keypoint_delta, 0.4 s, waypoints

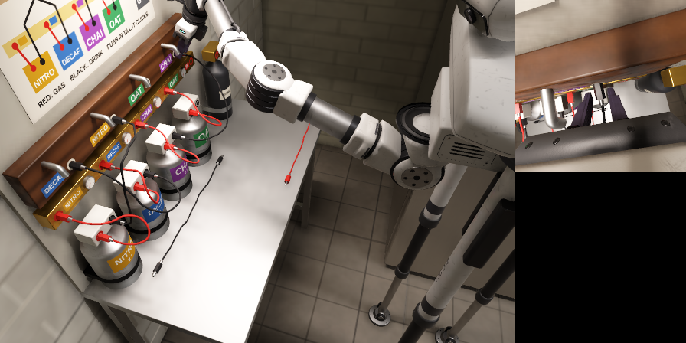R -249 586 1060, -44 89 14, 33 1 95, 28. Base. Camera 987, -3 73 69, 100 4 0

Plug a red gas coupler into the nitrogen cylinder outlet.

R506489497499499501501499500 B500500500
